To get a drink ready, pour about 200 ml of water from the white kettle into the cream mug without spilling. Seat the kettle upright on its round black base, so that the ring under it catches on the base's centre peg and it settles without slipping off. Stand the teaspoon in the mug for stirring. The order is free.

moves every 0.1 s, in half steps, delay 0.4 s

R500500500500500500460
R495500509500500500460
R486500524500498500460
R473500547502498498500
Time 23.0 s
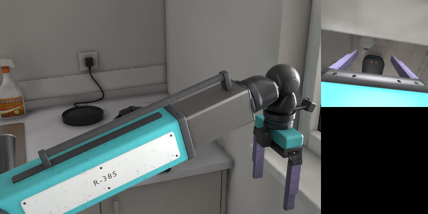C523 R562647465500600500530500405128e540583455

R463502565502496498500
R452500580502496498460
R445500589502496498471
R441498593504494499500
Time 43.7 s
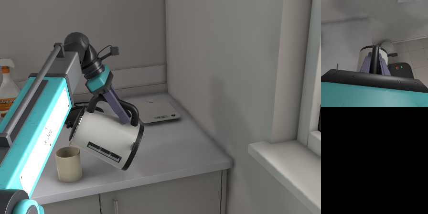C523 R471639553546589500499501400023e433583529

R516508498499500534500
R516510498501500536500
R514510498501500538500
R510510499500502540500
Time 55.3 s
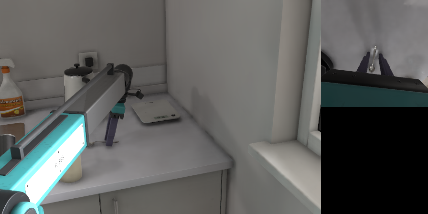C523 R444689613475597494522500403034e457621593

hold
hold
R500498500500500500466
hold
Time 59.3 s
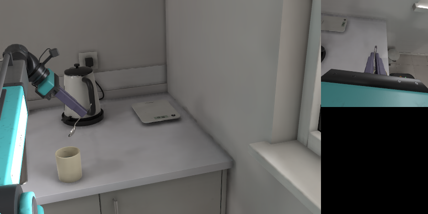C523 R433638568566573516523501403006e393591535

R490566486
R494574497
R496572499
R496560499
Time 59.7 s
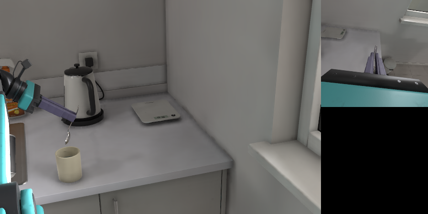C523 R428637557580557519523501403006e380600520

R496548499
R496542499
R496540497
R498536500
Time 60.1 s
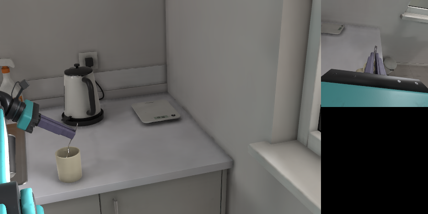C523 R426651555582554520523501403007e377614518

R498530500500500500510
R500518500
hold
hold
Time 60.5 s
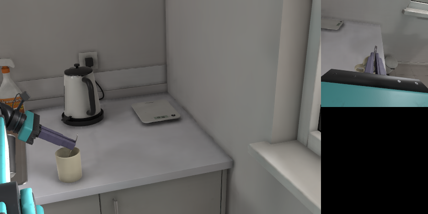C523 R425661555582554520523501403007e377621518

R500500500
hold
hold
R492484497
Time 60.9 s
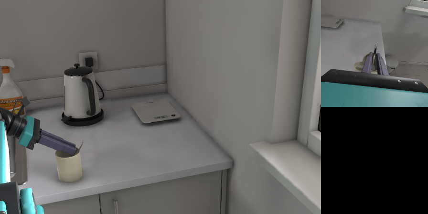C523 R425665555582554520523501403017e377625518

R482468496500500500533
R475452494
R474442496502500500500
R476428501506500503500
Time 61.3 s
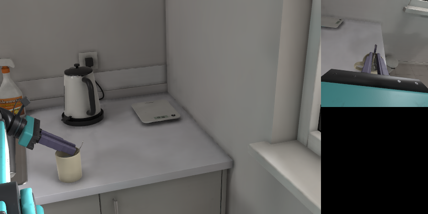C523 R425664555582554520523501403017e377625518

R481416503510500503500
R485414506512500504500
R489422507510500503500
R493440507508502503500
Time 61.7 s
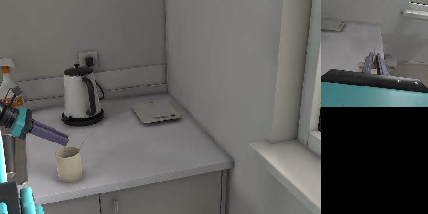C523 R420654554581555520523502403018e373618517

R495460503506502501500
R498480502
hold
hold
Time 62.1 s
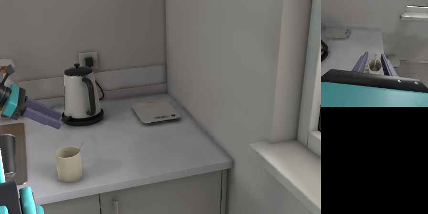C523 R417639555580556524523509403050e371603515

hold
hold
hold
hold
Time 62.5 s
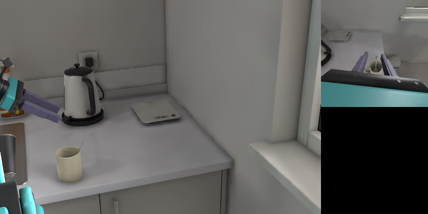C523 R416633555579556525522511403050e370598515

hold
hold
hold
hold
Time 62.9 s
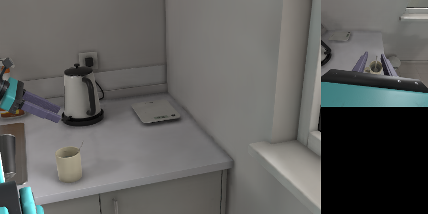C523 R416634555580555525522511403050e370599515

hold
hold
hold
hold
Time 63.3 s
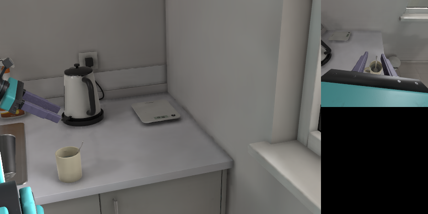C523 R416634555580555525522511403050e370599515

hold
hold
hold
hold
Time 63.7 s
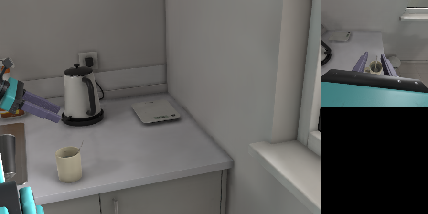C523 R416634555580555525522511403050e370599515

done
